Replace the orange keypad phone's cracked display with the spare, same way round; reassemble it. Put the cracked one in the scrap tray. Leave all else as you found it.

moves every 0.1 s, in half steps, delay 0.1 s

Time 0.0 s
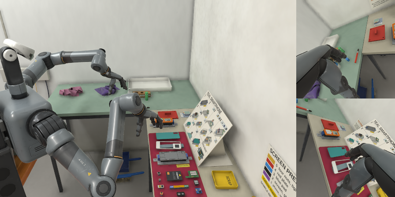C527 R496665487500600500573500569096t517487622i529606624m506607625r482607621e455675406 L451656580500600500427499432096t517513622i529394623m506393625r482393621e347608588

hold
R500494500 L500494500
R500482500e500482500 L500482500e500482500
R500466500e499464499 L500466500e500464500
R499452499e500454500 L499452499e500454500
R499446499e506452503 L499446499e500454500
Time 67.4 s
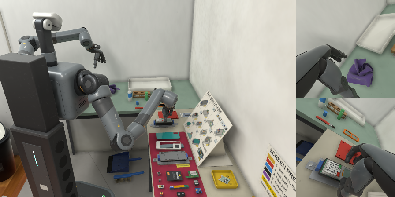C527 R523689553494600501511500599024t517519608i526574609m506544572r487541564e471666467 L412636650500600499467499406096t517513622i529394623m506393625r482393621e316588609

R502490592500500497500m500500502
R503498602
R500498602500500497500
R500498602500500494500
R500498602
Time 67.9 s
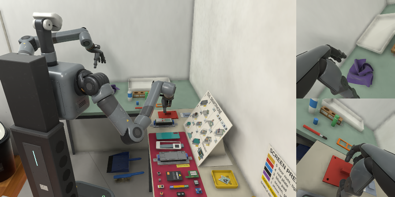C527 R523687578495600500511501599030t517515608i527578609m506544575r487540567e482666485 L412636650500600500467499406096t517513622i529394623m506393625r482393621e316588609

R502498603501500496500e523498585
R500500605501500496500
R500502602
R499514589500500497500
R499536566500500497500
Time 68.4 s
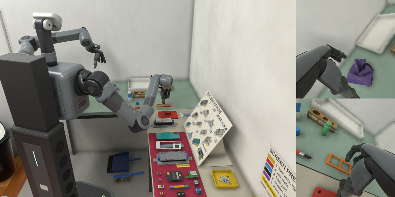C527 R524687606498600500511501599030t517515608i527578609m506544575r487540567e487664508 L412636650500600500467499406096t517513622i529394623m506393625r482393621e316588609

R500550542
R499550518
R499538504501500499500
hold
hold
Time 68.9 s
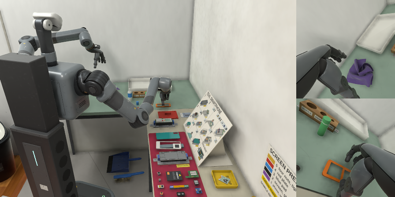C527 R523698614499600499511501599030t517515608i527578609m506544575r487540567e485665512 L412636650500600499467499406096t517513622i529394623m506393625r482393621e316588609

hold
R501506496501502501500
R501512496501504501500
R503516497501504501500
R501516499
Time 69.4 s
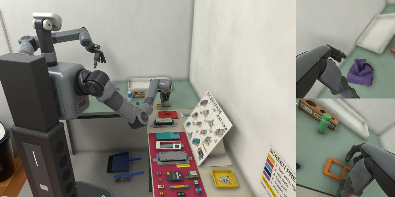C527 R524700613499600500513500599030t517515608i527578609m506544575r487540567e485666511 L412636650500600499467499406096t517513622i529394623m506393625r482393621e316588609

R500512500
hold
hold
Rt501503500i500497500
Rt500505500i499495500
hold
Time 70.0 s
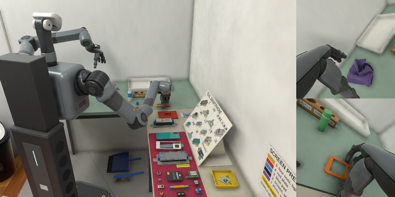C527 R524702613499600501513500599028t517516608i527576609m506544575r487540567e484666511 L412636650500600499467499406096t517513622i529394623m506393625r482393621e316588609

Rt500504500i500495500
Rt501503499i500496499
Rm500500498r500500499
Rt501504499i500496499r500500498
Ri500496499m500500497
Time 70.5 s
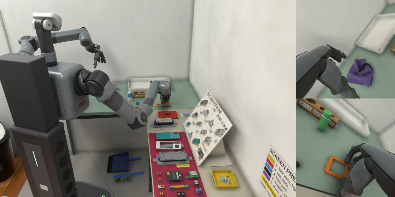C527 R524701613499600501513499599024t517518608i526573609m506544574r487540566e484666511 L412636650500600499467499406096t517513622i529394623m506393625r482393621e316588609

Rt500505499i499495498r500500498
Rt500506499i499494498m500500498r500500498
hold
R500498500t501507499i500493498m500500498r500500498
R500478500
R500456497t501509498i499491497
